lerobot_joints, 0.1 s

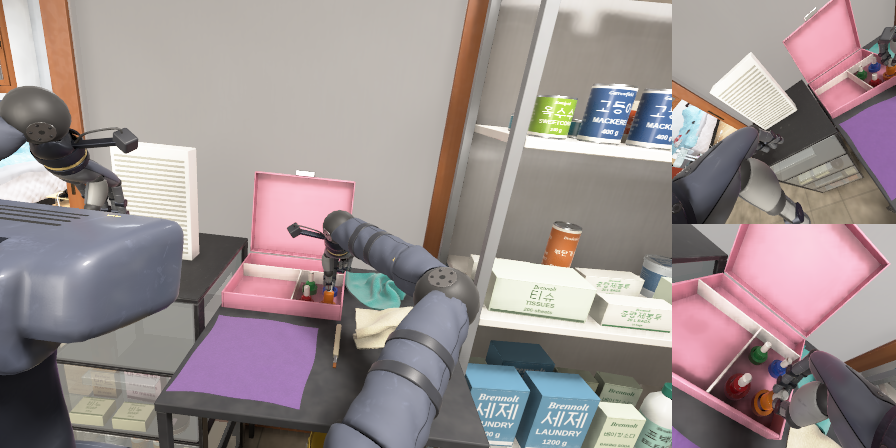R joints 118 37 -117 72 89 -61 44, 700 -274 82, 0 0 -100, 99 -14 0, 6, tips 15 35 124, 24 53 126, 6 57 126, -10 42 56, -22 41 51. L joints 134 38 -86 96 97 -98 59, 482 147 287, 0 0 -100, -100 0 0, 96, tips 15 12 123, 21 -106 124, 4 -106 125, -13 -107 122, -28 -104 102. Torso joints 451. Base. Camera -154 -187 545, 94 -10 -33, -7 -99 9
{"right_j1.pos": 118.3, "right_j2.pos": 37.2, "right_j3.pos": -116.7, "right_j4.pos": 72.0, "right_j5.pos": 88.8, "right_j6.pos": -60.7, "right_j7.pos": 44.5, "right_grip.pos": 6, "right_thumb_x.pos": 15.4, "right_thumb_y.pos": 34.8, "right_thumb_z.pos": 124.0, "right_index_x.pos": 23.9, "right_index_y.pos": 53.5, "right_index_z.pos": 125.5, "right_middle_x.pos": 6.1, "right_middle_y.pos": 57.4, "right_middle_z.pos": 125.5, "right_ring_x.pos": -9.9, "right_ring_y.pos": 42.0, "right_ring_z.pos": 56.2, "right_little_x.pos": -21.7, "right_little_y.pos": 41.4, "right_little_z.pos": 51.3, "left_j1.pos": 134.3, "left_j2.pos": 38.3, "left_j3.pos": -86.2, "left_j4.pos": 96.4, "left_j5.pos": 96.7, "left_j6.pos": -97.6, "left_j7.pos": 58.8, "left_grip.pos": 100, "left_thumb_x.pos": 15.1, "left_thumb_y.pos": 12.0, "left_thumb_z.pos": 123.1, "left_index_x.pos": 21.1, "left_index_y.pos": -105.6, "left_index_z.pos": 124.2, "left_middle_x.pos": 4.0, "left_middle_y.pos": -106.2, "left_middle_z.pos": 125.3, "left_ring_x.pos": -12.5, "left_ring_y.pos": -106.9, "left_ring_z.pos": 121.5, "left_little_x.pos": -28.1, "left_little_y.pos": -104.4, "left_little_z.pos": 102.2, "t1.pos": 451.5, "forward.pos": 0.0, "left.pos": 0.0, "turn_left.pos": 0.0}

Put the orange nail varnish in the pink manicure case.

{"right_j1.pos": 118.3, "right_j2.pos": 37.3, "right_j3.pos": -116.7, "right_j4.pos": 72.4, "right_j5.pos": 88.6, "right_j6.pos": -60.6, "right_j7.pos": 44.8, "right_grip.pos": 0, "right_thumb_x.pos": 16.3, "right_thumb_y.pos": 48.2, "right_thumb_z.pos": 120.0, "right_index_x.pos": 22.5, "right_index_y.pos": 46.5, "right_index_z.pos": 122.6, "right_middle_x.pos": 5.8, "right_middle_y.pos": 49.3, "right_middle_z.pos": 122.4, "right_ring_x.pos": -10.0, "right_ring_y.pos": 42.3, "right_ring_z.pos": 55.8, "right_little_x.pos": -21.0, "right_little_y.pos": 40.5, "right_little_z.pos": 52.1, "left_j1.pos": 134.3, "left_j2.pos": 38.3, "left_j3.pos": -86.2, "left_j4.pos": 96.5, "left_j5.pos": 96.7, "left_j6.pos": -97.6, "left_j7.pos": 58.8, "left_grip.pos": 100, "left_thumb_x.pos": 15.1, "left_thumb_y.pos": 12.0, "left_thumb_z.pos": 123.1, "left_index_x.pos": 21.1, "left_index_y.pos": -105.6, "left_index_z.pos": 124.2, "left_middle_x.pos": 4.0, "left_middle_y.pos": -106.2, "left_middle_z.pos": 125.3, "left_ring_x.pos": -12.5, "left_ring_y.pos": -106.9, "left_ring_z.pos": 121.5, "left_little_x.pos": -28.1, "left_little_y.pos": -104.4, "left_little_z.pos": 102.2, "t1.pos": 451.5, "forward.pos": 0.0, "left.pos": 0.0, "turn_left.pos": 0.0}
